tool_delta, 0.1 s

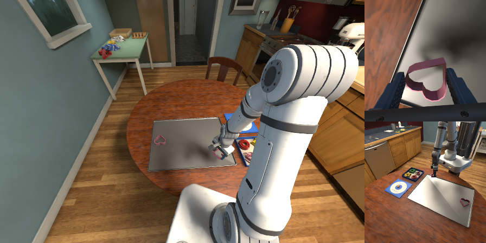R 222 678 340, 0 100 0, -55 0 83, 58. Base. Camera 1517, 0 75 66, 100 0 0

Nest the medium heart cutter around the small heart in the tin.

R478487500500500479496 B500500500
